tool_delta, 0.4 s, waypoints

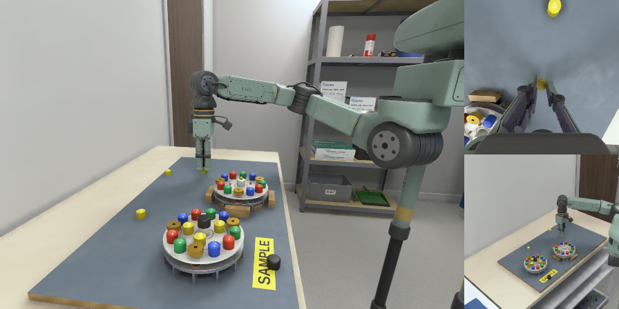R -82 250 731, 0 100 0, 6 0 100, 17. Base. Camera 315, 1 28 96, 100 -2 0

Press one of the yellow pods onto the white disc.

R432401445500499555484 B500500500
